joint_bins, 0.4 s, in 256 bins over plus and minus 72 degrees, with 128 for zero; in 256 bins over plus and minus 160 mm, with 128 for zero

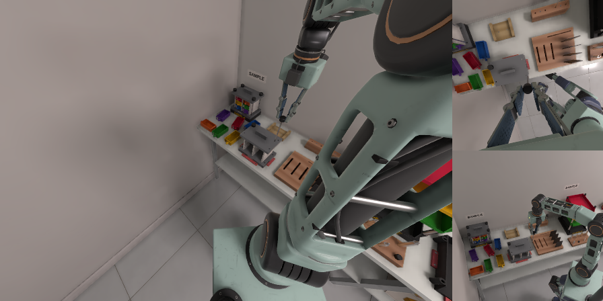R joints 19 4 4 101 0 74 -148, 424 -103 308, 0 0 -100, -72 -70 0, 23. Torso joints 339. Base. Camera -4 131 647, 63 -4 -78, -6 -100 0

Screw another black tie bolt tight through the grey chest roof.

127 128 129 133 128 123 119 1 128 128 128 128
